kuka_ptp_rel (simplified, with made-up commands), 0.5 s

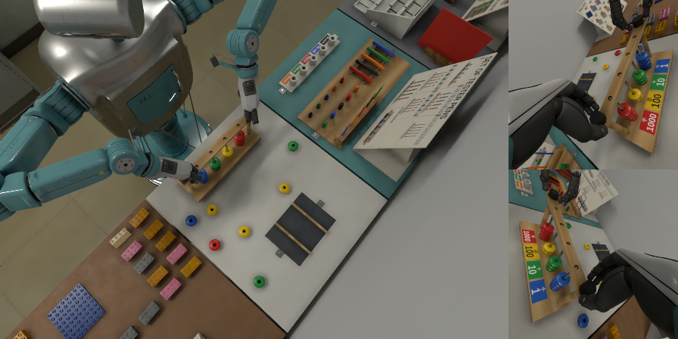R joints 142 54 -117 131 86 -51 43, 450 -144 1000, -1 0 -100, 80 60 0, 32, tips 15 23 124, 21 70 126, 4 70 125. L joints 142 52 -117 132 83 -53 51, 448 138 1000, 0 1 -100, -83 55 1, 32, tips 16 -23 125, 21 -70 125, 4 -71 125. Torso joints 218. Base. Camera 772 -205 1882, -20 23 -95, 75 67 1

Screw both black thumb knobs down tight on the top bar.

R: PTP_REL {A1 -16.33, A2 -1.18, A3 13.67, A4 -18.71, A5 37.18, A6 -9.62, A7 -75.56}
L: PTP_REL {A1 -0.53, A2 -17.32, A3 3.82, A4 -0.94, A5 -1.07, A6 -28.67, A7 56.96}
L: GRIP(32.7)
